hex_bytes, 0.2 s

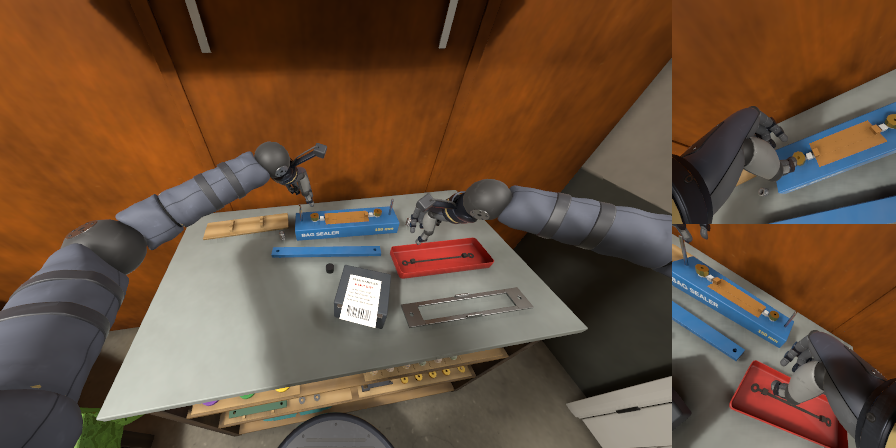R 217 434 424, -14 99 -2, -12 0 99, 15, tips 15 26 124, 15 68 126, 6 43 74, -10 40 66, -22 39 59. L -77 406 550, 30 95 4, 15 -1 -99, 16, tips 15 -25 124, 15 -68 125, 6 -44 74, -10 -40 66, -22 -39 60. Base. Head 0 43. Camera 546, 0 68 73, 100 0 0

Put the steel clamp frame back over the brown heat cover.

6E16138277FA7A57F5DA18008008008008008008008008008008008008008008007787FA720800800800D81800800800800800800800800800800800800800800800800800800800800
